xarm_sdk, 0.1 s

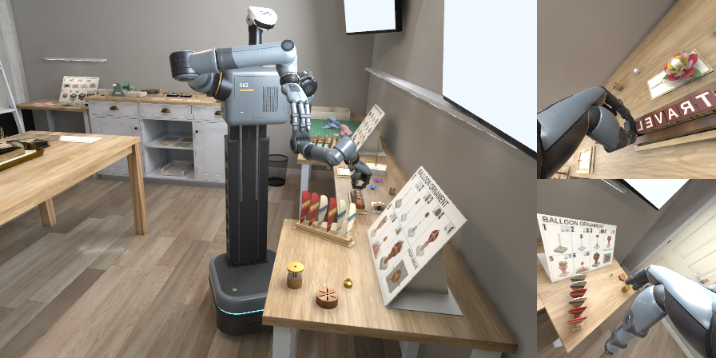R 504 38 386, 0 0 -100, 100 0 0, 96, tips 17 -13 122, 29 106 123, 6 107 125, -18 107 121. L 311 408 60, -32 0 -95, -7 -100 2, 5, tips 17 -31 123, 25 -60 125, 6 -45 64, -14 -43 56. Base. Camera 1665 -406 632, -90 27 -34, 28 96 2
right.set_servo_cartesian([504.1, 38.4, 385.7, -180.0, 0.0, 90.0])
right.set_gripper_position(850)
right.move_thumb(16.8, -12.7, 121.9)
right.move_index(29.1, 106.0, 123.5)
right.move_middle(5.6, 107.0, 124.6)
right.move_ring(-18.0, 106.8, 121.1)
left.set_servo_cartesian([311.0, 408.2, 60.1, 178.5, 18.7, -4.3])
left.set_gripper_position(49)
left.move_thumb(16.5, -30.5, 123.5)
left.move_index(24.7, -60.5, 124.9)
left.move_middle(5.6, -44.6, 63.5)
left.move_ring(-13.6, -43.1, 56.2)
base.move(0.0, 0.0, 0.0)

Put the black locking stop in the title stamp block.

left.set_servo_cartesian([311.1, 408.2, 55.0, 178.5, 18.7, -4.3])
left.set_gripper_position(0)
left.move_thumb(19.7, -43.2, 120.2)
left.move_index(23.8, -48.3, 120.7)
left.move_ring(-13.5, -43.1, 56.1)
